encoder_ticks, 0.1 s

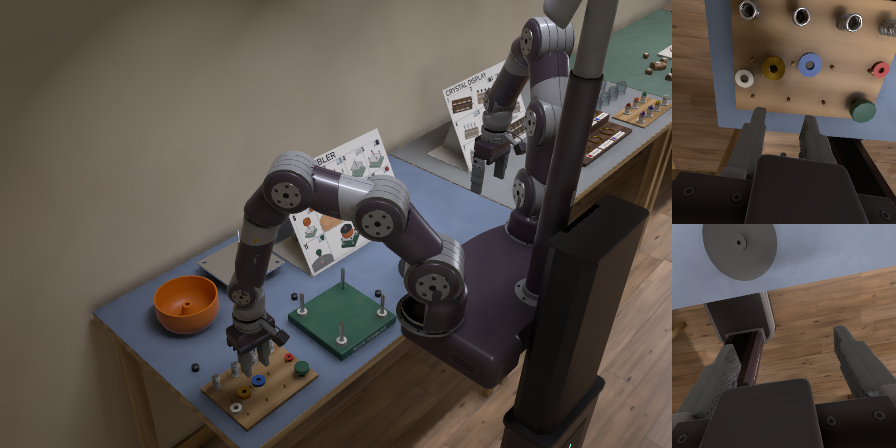R joints 35 6 12 130 0 33 -35, 283 -342 307, -1 0 -100, 0 -100 0, 94. L joints 34 40 25 100 2 16 -40, 362 391 123, -1 -2 -100, -7 -100 2, 36. Torso joints 820. Base. Camera -487 1011 1219, 57 -59 -57, -71 -70 0
2444,2115,2188,3524,2048,2419,1652,94,2436,2508,2328,3186,2069,2227,1592,36,820,0,0,2048

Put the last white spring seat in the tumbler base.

2444,2115,2188,3524,2046,2418,1653,94,2471,2533,2314,3146,2043,2247,1514,36,820,0,0,2048
